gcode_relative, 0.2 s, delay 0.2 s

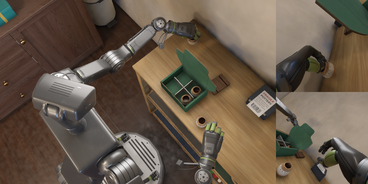R 441 -271 189, 69 35 -63, 46 46 76, 16, tips 15 31 124, 23 63 125, 6 63 125, -10 40 66, -21 39 60. L 730 150 83, 49 -18 -85, -46 77 -43, 0, tips 15 -39 124, 24 -53 125, 6 -53 125, -10 -40 58, -21 -40 52. Base. Camera 129 -442 1450, 13 37 -92, 78 -61 -14

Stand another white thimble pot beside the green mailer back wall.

T1 G91 G1 X0.0 Y0.0 Z0.0 A0.0 B0.0 C0.0 S16.6
T2 G91 G1 X-1.8 Y0.4 Z2.5 A-0.2 B0.0 C-0.2 S0.0
T2 M100 (ring) 0.3 -0.8 -0.9
T2 M100 (little) -0.4 -1.0 -0.8
